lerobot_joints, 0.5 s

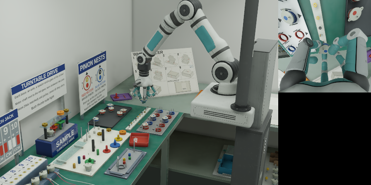R joints 10 33 110 0 38 49, 555 -85 86, 0 0 -100, 52 -85 0, 28, tips 0 -21 147, 26 -8 109, 13 18 147, -13 18 147, -26 -8 109. Torso joints 671. Camera -348 1736 885, 43 -83 -35, -89 -46 0
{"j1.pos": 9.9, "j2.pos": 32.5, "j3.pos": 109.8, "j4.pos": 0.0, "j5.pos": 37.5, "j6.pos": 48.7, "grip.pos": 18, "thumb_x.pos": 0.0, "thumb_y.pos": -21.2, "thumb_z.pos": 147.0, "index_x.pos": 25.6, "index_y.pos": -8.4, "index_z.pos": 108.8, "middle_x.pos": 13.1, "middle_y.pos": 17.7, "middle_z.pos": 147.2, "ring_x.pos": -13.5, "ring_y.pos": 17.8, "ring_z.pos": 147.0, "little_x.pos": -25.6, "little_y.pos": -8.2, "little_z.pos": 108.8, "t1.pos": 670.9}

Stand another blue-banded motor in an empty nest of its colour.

{"j1.pos": 13.0, "j2.pos": 26.7, "j3.pos": 120.3, "j4.pos": -0.1, "j5.pos": 32.9, "j6.pos": 90.5, "grip.pos": 8, "thumb_x.pos": 0.0, "thumb_y.pos": -15.6, "thumb_z.pos": 144.6, "index_x.pos": 25.7, "index_y.pos": -8.4, "index_z.pos": 108.7, "middle_x.pos": 9.6, "middle_y.pos": 13.5, "middle_z.pos": 145.2, "ring_x.pos": -9.5, "ring_y.pos": 12.7, "ring_z.pos": 144.8, "little_x.pos": -25.8, "little_y.pos": -8.2, "little_z.pos": 108.7, "t1.pos": 670.9}
